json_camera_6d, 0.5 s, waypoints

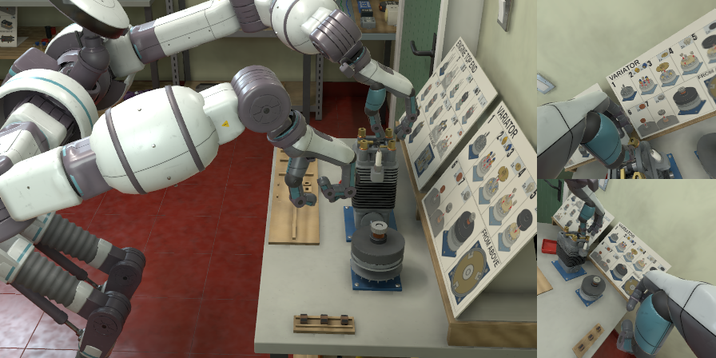R 94 44 1156, 1 87 49, 96 -15 24, 9, tips 24 37 133, 26 79 135, 9 54 93. L 269 -107 1467, 7 86 51, -99 12 -8, 24, tips 22 -36 153, 34 -80 155, 9 -80 155. Base. Camera 896, -1 -87 -49
{"right": {"position": [0.094, 0.044, 1.156], "rotation": [-0.286, -0.468, 0.836, 0.958, -0.151, 0.243], "gripper": 0.009, "thumb": [0.024, 0.037, 0.133], "index": [0.026, 0.079, 0.135], "middle": [0.009, 0.054, 0.093]}, "left": {"position": [0.269, -0.107, 1.467], "rotation": [0.128, 0.501, -0.856, -0.990, 0.122, -0.077], "gripper": 0.024, "thumb": [0.022, -0.036, 0.153], "index": [0.034, -0.080, 0.155], "middle": [0.009, -0.080, 0.155]}, "base": [0.000, 0.000, 0.000]}

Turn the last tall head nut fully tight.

{"right": {"position": [0.095, 0.044, 1.156], "rotation": [-0.290, -0.470, 0.833, 0.957, -0.160, 0.243], "gripper": 0.009, "thumb": [0.024, 0.038, 0.133], "index": [0.026, 0.079, 0.135], "middle": [0.009, 0.054, 0.092]}, "left": {"position": [0.229, -0.172, 1.522], "rotation": [0.015, 0.498, -0.867, -0.999, 0.047, 0.009], "gripper": 0.024, "thumb": [0.022, -0.036, 0.153], "index": [0.034, -0.080, 0.155], "middle": [0.009, -0.081, 0.155]}, "base": [0.000, 0.000, 0.000]}
